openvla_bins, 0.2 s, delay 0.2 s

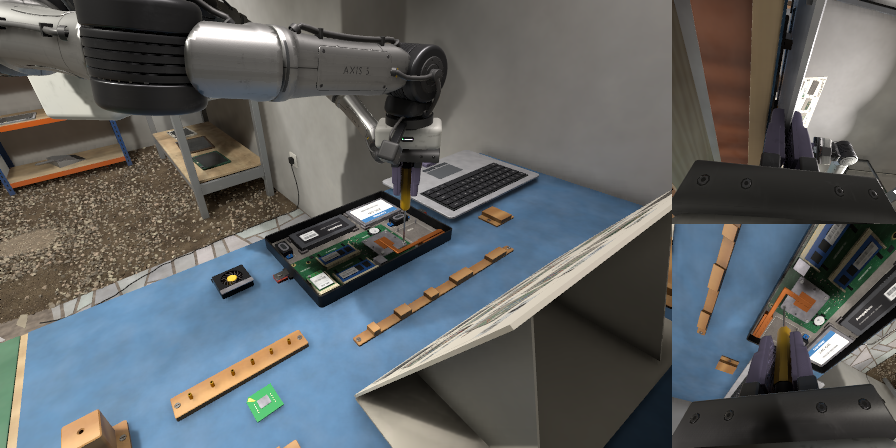R 116 -65 586, 7 84 54, -97 -7 23, 16. L 244 -154 943, 55 42 -72, -6 -84 -54, 5. Base. Camera 406, -7 -84 -54

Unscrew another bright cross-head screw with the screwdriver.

129 128 129 122 54 80 0 128 128 128 128 128 128 0 128 128 128
